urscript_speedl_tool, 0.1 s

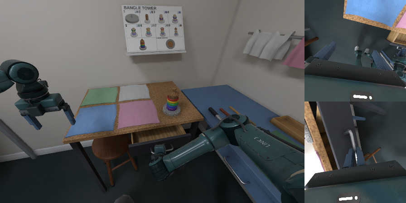R 58 579 355, 16 67 73, 15 71 -69, 10. L -376 325 315, 0 100 0, 98 0 21, 110. Base. Head -12 35. Camera 1306, 0 57 82, 100 0 0

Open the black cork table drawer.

speedl(in_tool([0.006, 0.017, -0.017, 0.00, 0.00, 0.00]), a=5) # right
rq_move(238) # right
speedl(in_tool([0.000, 0.000, 0.000, 0.00, 0.00, 0.00]), a=5) # left
rq_move(0) # left
set_base([0.000, 0.000, 0.00])
set_head([0.00, 0.00])
